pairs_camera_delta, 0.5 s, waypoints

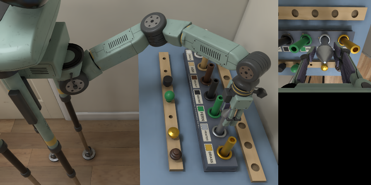R 319 81 871, 0 62 78, 2 78 -62, 50. Base. Camera 901, 0 -62 -78

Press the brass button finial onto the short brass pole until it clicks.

position x=-1 y=-6 z=-7 rotation rx=-0.1 ry=+0.2 rz=-0.1 grip=+11 | base forward=+0 left=+0 turn_left=+0.0
